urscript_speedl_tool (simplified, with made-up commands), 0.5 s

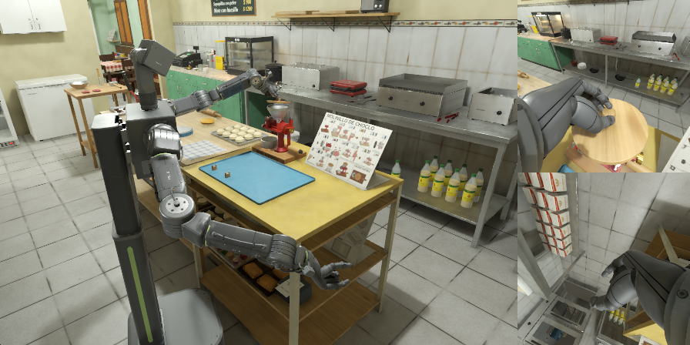R 217 641 719, 98 0 18, 0 100 1, 27, tips 12 12 105, 12 66 106, 6 37 63, -8 34 55, -18 33 50. L 91 423 1892, 63 77 -5, -8 -1 -100, 12, tips 14 -26 104, 21 -49 105, 5 -53 106, -9 -36 47, -18 -35 43. Base. Camera 765, -1 42 91, 100 3 0

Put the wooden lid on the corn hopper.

right: speedl(in_tool([0.000, 0.000, 0.000, 0.00, 0.00, 0.00]), a=5)
right: rq_move(170)
right: set_thumb([0.000, 0.000, 0.000])
right: set_index([0.000, 0.000, 0.000])
right: set_middle([0.000, 0.000, 0.000])
right: set_ring([0.000, 0.000, 0.000])
right: set_little([0.000, 0.000, 0.000])
left: speedl(in_tool([-0.003, -0.017, 0.006, 0.03, 0.00, -0.02]), a=5)
left: rq_move(255)
left: set_thumb([0.000, 0.000, 0.000])
left: set_index([0.000, 0.000, 0.000])
left: set_middle([0.000, 0.000, 0.000])
left: set_ring([0.000, 0.000, 0.000])
left: set_little([0.000, 0.000, 0.000])
set_base([0.000, 0.000, 0.000])
